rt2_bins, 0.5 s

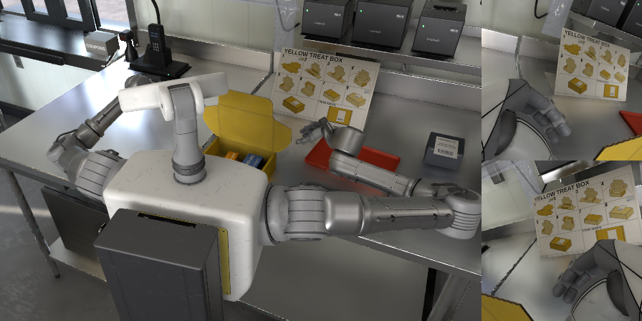R 614 -166 169, 17 79 -59, 98 -20 1, 34, tips 14 25 134, 25 75 135, 7 76 135, -11 74 131. L 696 242 170, -16 -79 -59, -98 20 0, 33, tips 15 -27 133, 25 -75 135, 7 -76 135, -11 -75 131. Base. Camera -537 -279 973, 75 22 -62, 27 -96 -1

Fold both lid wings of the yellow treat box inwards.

0 126 128 127 129 128 128 190 129 131 128 128 126 128 128 127 128 128 127 128 127 129 127 126 128 129 195 129 123 127 128 131 128 128 131 128 128 129 128 128 128 128
